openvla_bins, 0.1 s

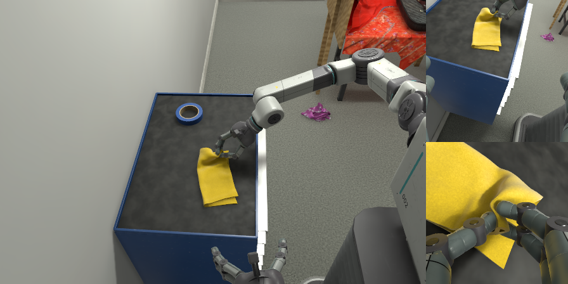R 30 40 1213, -68 60 41, -56 -80 24, 0, tips 0 -7 142, 12 8 144, -12 8 144. L 80 237 734, -7 -30 95, 98 -18 1, 126, tips 0 75 145, 12 -74 147, -12 -74 147. Camera 1935, -5 -67 -74

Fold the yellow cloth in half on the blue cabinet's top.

128 127 126 135 122 124 0 128 128 128 128 128 128 128 128 128 128 128 128 128 128 128 255 128 128 128 128 128 128 128 128 128
